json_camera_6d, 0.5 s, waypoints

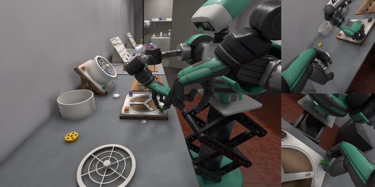R 96 59 636, 6 91 42, 100 -5 -5, 12, tips 16 32 124, 23 59 125, 7 59 125, -10 43 56, -22 41 51. L 127 32 364, 2 90 44, 87 20 -44, 24, tips 15 -27 124, 24 -67 125, 6 -66 125, -10 -41 66, -21 -39 60. Camera 1237, -1 -90 -43
{"right": {"position": [0.096, 0.059, 0.636], "rotation": [0.027, -0.419, 0.908, 0.998, -0.047, -0.051], "gripper": 0.012, "thumb": [0.016, 0.032, 0.124], "index": [0.023, 0.059, 0.125], "middle": [0.007, 0.059, 0.125], "ring": [-0.010, 0.043, 0.056], "little": [-0.022, 0.041, 0.051]}, "left": {"position": [0.127, 0.032, 0.364], "rotation": [0.488, -0.393, 0.780, 0.873, 0.201, -0.444], "gripper": 0.024, "thumb": [0.015, -0.027, 0.124], "index": [0.024, -0.067, 0.125], "middle": [0.006, -0.066, 0.125], "ring": [-0.010, -0.041, 0.066], "little": [-0.021, -0.039, 0.060]}}

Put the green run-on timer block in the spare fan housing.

{"right": {"position": [0.096, 0.057, 0.636], "rotation": [0.035, -0.447, 0.894, 0.999, -0.017, -0.047], "gripper": 0.000, "thumb": [0.017, 0.050, 0.118], "index": [0.022, 0.050, 0.122], "middle": [0.006, 0.051, 0.121], "ring": [-0.010, 0.043, 0.056], "little": [-0.021, 0.041, 0.051]}, "left": {"position": [0.127, 0.032, 0.364], "rotation": [0.477, -0.397, 0.784, 0.879, 0.198, -0.435], "gripper": 0.025, "thumb": [0.015, -0.027, 0.124], "index": [0.024, -0.067, 0.125], "middle": [0.006, -0.067, 0.125], "ring": [-0.010, -0.041, 0.066], "little": [-0.021, -0.039, 0.060]}}
